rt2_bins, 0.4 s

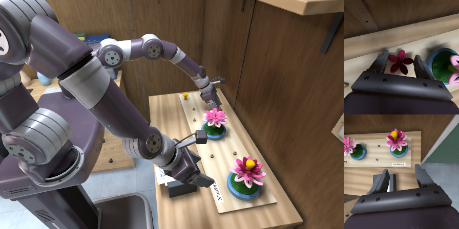R 436 -267 238, 63 9 -78, 13 -99 -1, 69. L 695 201 60, 46 -25 -86, -48 -88 0, 69. Base. Camera 314 -562 699, 13 76 -63, 98 -21 -5

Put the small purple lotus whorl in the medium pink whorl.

0 127 127 128 128 128 128 67 128 128 128 128 128 128 84 128 128 128
